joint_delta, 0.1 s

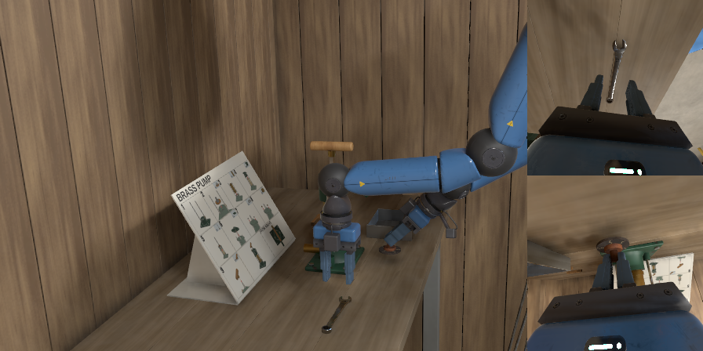R joints -39 -7 80 -41 -42 62, 461 -36 841, 71 1 -71, -1 100 0, 13. L joints 8 15 71 1 -85 80, 519 276 868, 1 -1 -100, -100 3 -1, 42. Torso joints 830. Base. Camera 141 1584 1497, 37 -89 -27, -93 -37 -6

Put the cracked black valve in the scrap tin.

R573460574578524365487 L500500501500500501500
